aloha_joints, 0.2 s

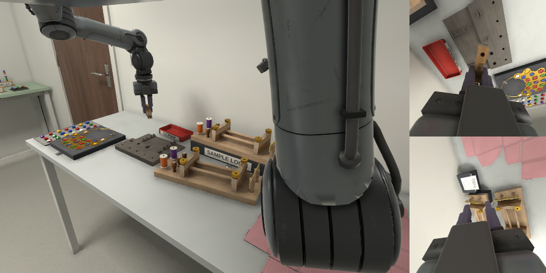R joints -8 16 -18 126 6 -84 112, 449 -190 298, 53 0 -85, -85 7 -53, 35. L joints 39 50 -47 67 -78 -27 -31, 480 447 177, 0 0 -100, -84 54 0, 17. Torso joints 649. Base. Camera -167 -340 503, 73 53 -42, 59 -81 1
[0.687, 0.873, -0.815, 1.165, -1.354, -0.473, -0.545, 0.18, -0.140, 0.272, -0.323, 2.199, 0.100, -1.459, 1.959, 0.37, 0.649, 0.000, 0.000, 0.000]

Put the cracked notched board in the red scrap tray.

[0.854, 0.752, -0.862, 0.925, -1.379, -0.493, -0.458, 0.00, -0.141, 0.269, -0.320, 2.199, 0.098, -1.460, 1.956, 0.37, 0.649, 0.000, 0.000, 0.000]
